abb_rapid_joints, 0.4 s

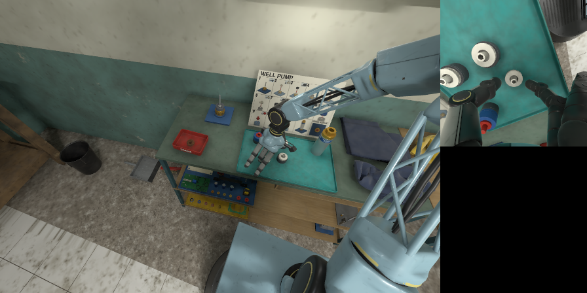R joints 13 37 43 123 -43 37 -95, 556 202 43, 0 0 -100, -91 41 0, 49, tips 0 -38 176, 30 122 159, 0 34 178, -30 119 162. Torso joints 469. Camera 8 231 791, 55 22 -81, 37 -93 0
MoveAbsJ [13.3,36.9,43.3,122.7,-43.4,37.0,-95.1], vmax, fine, tool0;
g_MoveTo 48.5;
Set_thumb [0.0,-37.5,176.1];
Set_index [30.3,122.2,159.2];
Set_middle [0.0,34.3,177.9];
Set_ring [-30.3,118.8,162.1];
Set_torso [469.3];

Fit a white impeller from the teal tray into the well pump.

MoveAbsJ [12.4,37.6,42.2,123.0,-44.4,35.9,-94.1], vmax, fine, tool0;
g_MoveTo 34.6;
Set_thumb [0.0,-29.7,176.1];
Set_index [30.3,125.5,156.9];
Set_middle [0.0,27.5,177.9];
Set_ring [-30.3,124.3,156.5];
